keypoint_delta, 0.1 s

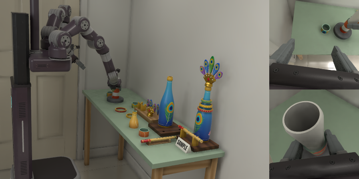R -102 554 2120, 10 62 78, 99 1 -14, 56. L -383 431 2256, 71 67 20, 28 -1 -96, 94. Base. Camera 1356, 2 25 97, 100 -7 0

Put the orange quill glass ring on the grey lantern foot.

R500520499511501499490501501 L500500500 B500500500
